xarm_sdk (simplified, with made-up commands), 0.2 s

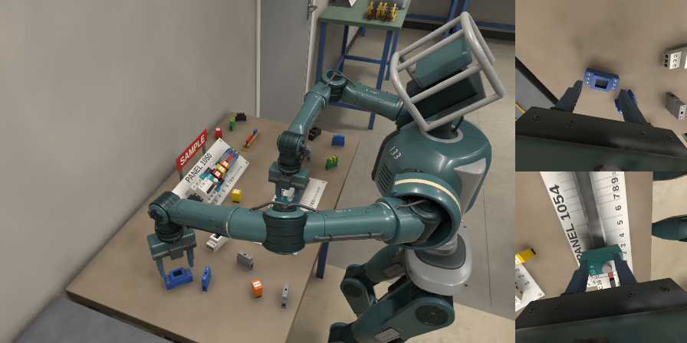R 392 57 91, 0 0 -100, -100 0 0, 44. L 587 393 68, -1 1 -100, -69 -73 0, 66. Base. Camera 137 962 915, 29 -74 -61, -93 -37 1
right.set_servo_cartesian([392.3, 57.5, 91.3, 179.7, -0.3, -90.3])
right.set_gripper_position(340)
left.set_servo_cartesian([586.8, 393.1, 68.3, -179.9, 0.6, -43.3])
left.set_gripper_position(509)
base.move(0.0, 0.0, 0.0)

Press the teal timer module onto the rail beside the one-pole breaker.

right.set_servo_cartesian([392.3, 63.0, 80.9, 179.7, -0.2, -90.3])
right.set_gripper_position(256)
left.set_servo_cartesian([587.9, 392.8, 52.0, -179.9, 0.5, -44.2])
left.set_gripper_position(448)
base.move(-0.1, 0.0, 0.0)
